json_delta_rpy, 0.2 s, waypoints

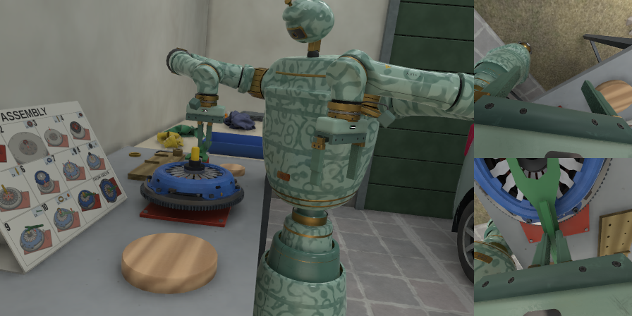R 390 -125 156, -3 -3 -100, 75 -67 0, 12. L 374 364 190, 1 1 -100, 100 3 1, 110. Base. Camera 995 839 386, -59 -77 -23, -80 59 9

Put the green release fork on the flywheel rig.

{"right": {"position": {"x": 9.8, "y": 10.8, "z": 1.5}, "rotation": {"roll": 0.1, "pitch": -0.2, "yaw": 0.0}, "grip": 0.00}, "left": {"position": {"x": 0.0, "y": 0.2, "z": -0.3}, "rotation": {"roll": -0.3, "pitch": -0.2, "yaw": -0.3}}, "base": {"forward": 0.1, "left": 0.2, "turn_left": 0.0}}
